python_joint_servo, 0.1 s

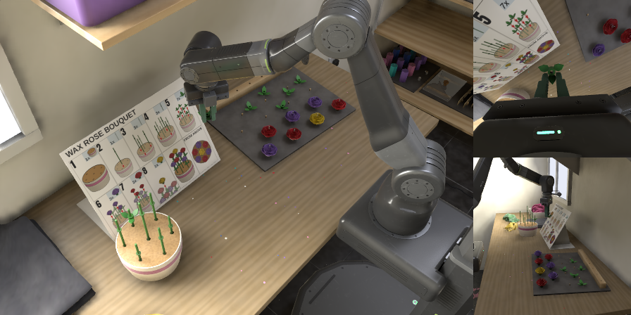R joints -26 41 70 0 69 56, 594 191 1063, 0 -1 -100, -49 -87 0, 15. Torso joints 525. Base. Camera -121 824 1988, 45 -47 -76, -72 -69 0
arm.servo_j([-0.460, 0.714, 1.224, -0.005, 1.203, 0.970])
arm.gripper.move(0.015)
torso.move(0.525)
base.move(0.000, 0.000, 0.000)

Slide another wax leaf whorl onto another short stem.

arm.servo_j([-0.554, 0.710, 1.198, 0.000, 1.233, 1.062])
arm.gripper.move(0.013)
